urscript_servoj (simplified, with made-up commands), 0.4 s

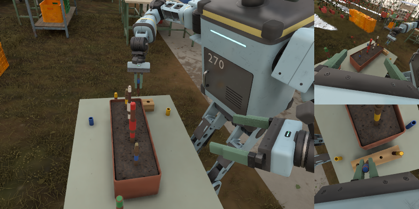R joints 92 87 -103 131 -101 50 -23, 321 -318 162, 13 34 -93, 92 -39 -1, 13. L joints 23 51 24 121 -66 79 -37, 397 305 419, 36 -87 -35, -92 -38 1, 110. Torso joints 472. Base. Camera 701 493 706, -43 -69 -59, -88 47 9
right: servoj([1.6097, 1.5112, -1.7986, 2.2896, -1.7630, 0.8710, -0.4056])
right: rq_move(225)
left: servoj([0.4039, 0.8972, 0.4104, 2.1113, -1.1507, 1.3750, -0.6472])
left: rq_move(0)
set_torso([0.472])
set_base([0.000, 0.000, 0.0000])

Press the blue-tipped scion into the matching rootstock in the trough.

right: servoj([1.6900, 1.4036, -1.6790, 2.3814, -1.7838, 1.0224, -0.0433])
right: rq_move(255)
left: servoj([0.4047, 0.8975, 0.4094, 2.1099, -1.1508, 1.3751, -0.6478])
set_base([0.000, 0.000, 0.0001])
